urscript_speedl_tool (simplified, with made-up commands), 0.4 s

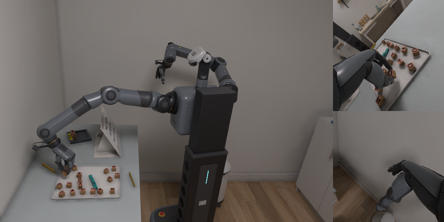R 11 628 1855, 0 100 0, -32 0 95, 96, tips 17 -13 122, 29 106 123, 6 107 125, -18 107 121. L -428 897 1135, 0 100 0, -98 0 21, 7, tips 16 -30 123, 25 -62 124, 6 -44 69, -13 -40 61. Base. Camera 959, 4 42 91, 100 -8 0

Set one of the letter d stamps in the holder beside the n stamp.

right: speedl(in_tool([0.000, 0.000, 0.000, 0.00, 0.00, 0.00]), a=5)
right: rq_move(0)
right: set_thumb([0.000, 0.000, 0.000])
right: set_index([0.000, 0.000, 0.000])
right: set_middle([0.000, 0.000, 0.000])
right: set_ring([0.000, 0.000, 0.000])
left: speedl(in_tool([-0.186, 0.075, -0.047, 0.01, -0.01, 1.16]), a=5)
left: rq_move(255)
left: set_thumb([0.000, 0.000, 0.000])
left: set_index([0.000, 0.000, 0.000])
left: set_middle([0.000, 0.000, -0.005])
left: set_ring([0.000, -0.003, -0.004])
set_base([0.000, 0.000, 0.000])
